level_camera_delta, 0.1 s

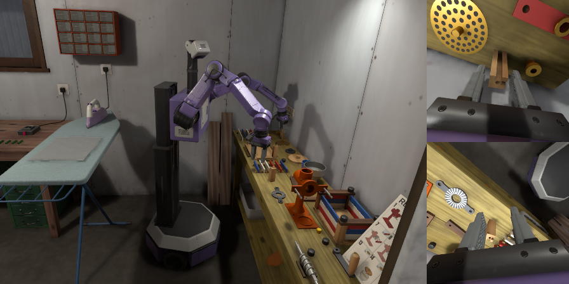R 246 600 1278, 0 100 0, -82 0 57, 44. L 545 689 1979, 21 98 6, -29 0 96, 44. Base. Camera 760, 1 38 93, 100 -4 0

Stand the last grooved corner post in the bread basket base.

R500500500 L499500501500500500460 B500500500
